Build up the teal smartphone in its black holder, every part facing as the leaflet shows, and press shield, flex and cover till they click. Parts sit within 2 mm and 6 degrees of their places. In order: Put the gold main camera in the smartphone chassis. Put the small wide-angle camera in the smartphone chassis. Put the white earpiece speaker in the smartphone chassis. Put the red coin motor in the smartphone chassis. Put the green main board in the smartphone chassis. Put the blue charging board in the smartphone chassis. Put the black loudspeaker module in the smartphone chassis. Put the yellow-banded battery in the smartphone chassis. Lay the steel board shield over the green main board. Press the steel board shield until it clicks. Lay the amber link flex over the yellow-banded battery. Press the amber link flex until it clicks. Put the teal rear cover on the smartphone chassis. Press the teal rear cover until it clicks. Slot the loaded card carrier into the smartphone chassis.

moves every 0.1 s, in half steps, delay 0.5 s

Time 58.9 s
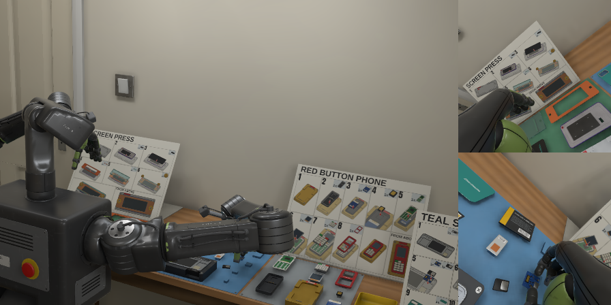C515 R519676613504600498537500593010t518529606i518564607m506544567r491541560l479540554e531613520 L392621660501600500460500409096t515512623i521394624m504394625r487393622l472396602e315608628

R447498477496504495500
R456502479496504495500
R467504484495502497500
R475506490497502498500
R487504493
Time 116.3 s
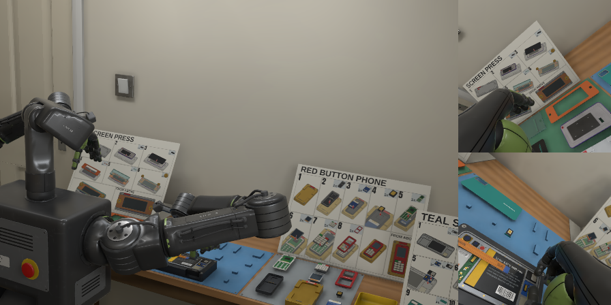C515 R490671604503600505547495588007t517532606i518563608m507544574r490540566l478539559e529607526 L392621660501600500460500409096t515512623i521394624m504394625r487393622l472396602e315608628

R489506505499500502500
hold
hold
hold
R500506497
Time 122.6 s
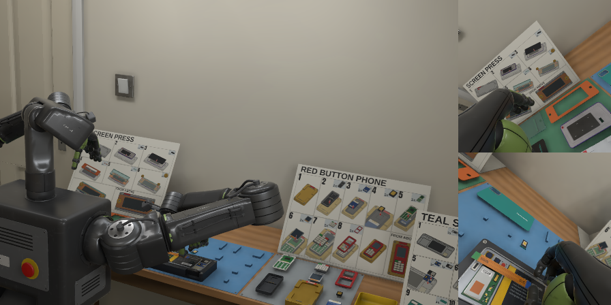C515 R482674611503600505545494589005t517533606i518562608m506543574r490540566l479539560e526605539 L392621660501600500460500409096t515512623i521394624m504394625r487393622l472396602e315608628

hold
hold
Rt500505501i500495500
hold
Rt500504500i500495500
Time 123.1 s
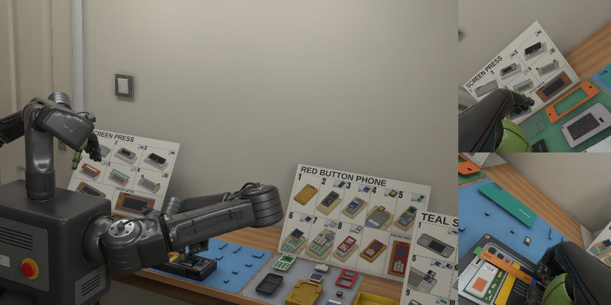C515 R482677611503600505545494589005t517533606i518562608m506543574r490540566l479539560e526607540 L392621660501600500460500409096t515512623i521394624m504394625r487393622l472396602e315608628

Ri501495500
Rt500498499i500498499l500500499
Rt501500498i501497497m500500497r500500498l500500497
R500500497r500500497
R500496497t500503499i500497499m500500497r500500497l501500497
R500490497i500497500m500500497r500500497
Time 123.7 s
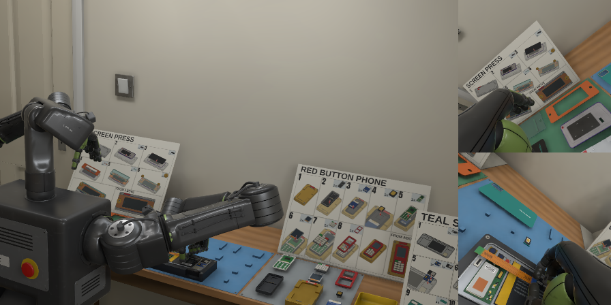C515 R482677611502600506545494589000t517537607i518558608m506543574r490540566l479539560e526606540 L392621660501600500460500409096t515512623i521394624m504394625r487393622l472396602e315608628

R500486497m500500497r500500497l501501498
R498486499m500500497r500501498l500501498
R500484500r500501498
R500482500
R501482498
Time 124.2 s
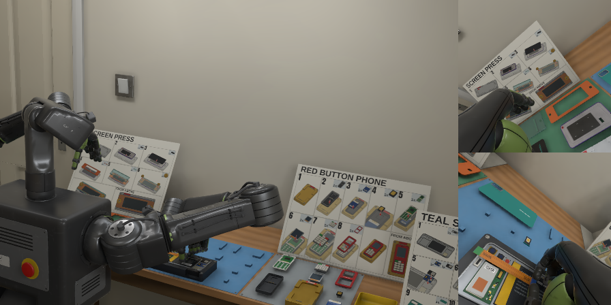C515 R482677611502600506545494589000t518535606i519556607m506543571r490540563l479539557e526606540 L392621660501600500460500409096t515512623i521394624m504394625r487393622l472396602e315608628

R500486497m500501499r500501499l500500499
hold
hold
hold
R507498493
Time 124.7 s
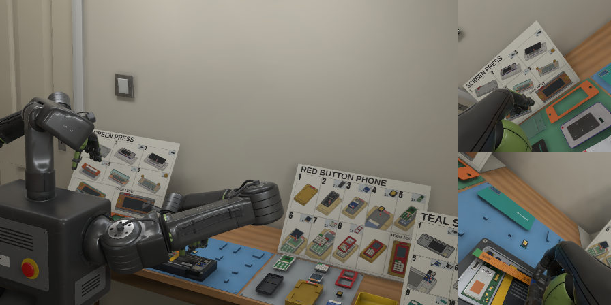C515 R482674611502600506545494589000t517535606i519556608m506543567r490540560l479541554e526605539 L392621660501600500460500409096t515512623i521394624m504394625r487393622l472396602e315608628

R515498486502502501500
R521500481
R526502477504502501500
R528504478
R524508480502502501500
R519510484502502501500
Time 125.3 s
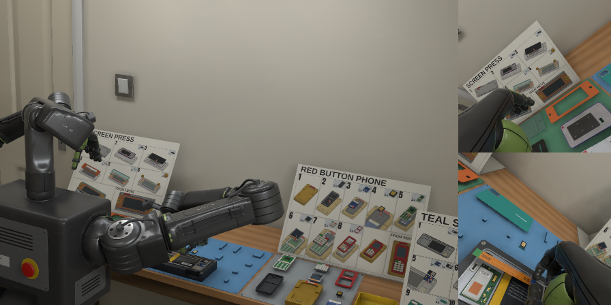C515 R482672611502600506545494589000t517535606i519556608m506544566r490541559l478541553e526604538 L392621660501600500460500409096t515512623i521394624m504394625r487393622l472396602e315608628

R511508488
R505504493
hold
hold
hold
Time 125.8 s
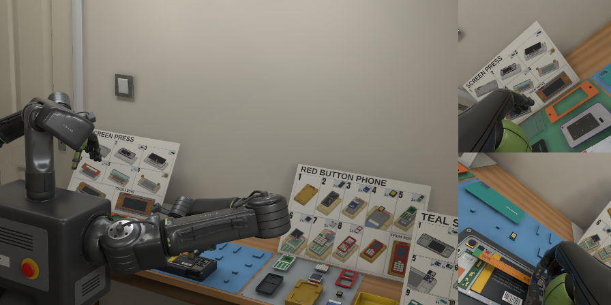C515 R489674605501600508547492588000t517535606i519556608m506544566r490541559l478541553e530608527 L392621660501600500460500409096t515512623i521394624m504394625r487393622l472396602e315608628

R500502497
R500506497
R500506500
R500506500
R500504497t501504499i501496498
R500502497
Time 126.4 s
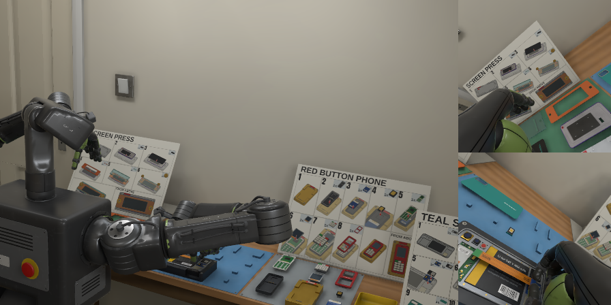C515 R491675604501600509547492588000t517535606i519556608m506544566r490541559l478541553e530610525 L392621660501600500460500409096t515512623i521394624m504394625r487393622l472396602e315608628

hold
hold
R498498499
hold
Rt500502499i500497498
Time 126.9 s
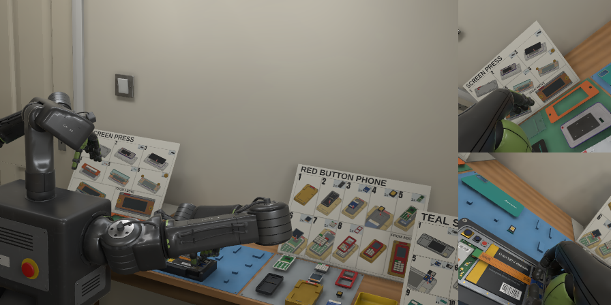C515 R491677604501600509547492588000t517535606i519556608m506544566r490541559l478541553e531611525 L392621660501600500460500409096t515512623i521394624m504394625r487393622l472396602e315608628

Rt500501500i500499500
Rt500499500i500501500
Rt500497500i500503500
Rt500496500i500504500
Rt500499500i499505500m500500502r500500502l500500502
Rm500499505r500499504l500500503
